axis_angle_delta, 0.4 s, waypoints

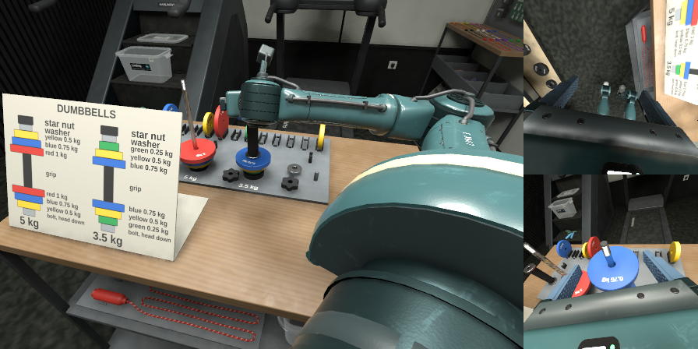R 477 -480 229, 67 -62 -41, -68 -73 0, 110. L 547 180 317, 0 0 -100, 0 -100 0, 110. Base. Head -49 39. Camera 86 -65 478, 51 -59 -63, -75 -66 0

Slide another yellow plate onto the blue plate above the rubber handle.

right position: -2.2 0.6 3.2; rotation: 0.70 -0.05 -0.71 11.0
left position: 0.0 0.0 0.0
base: 0.0 0.0 0.0
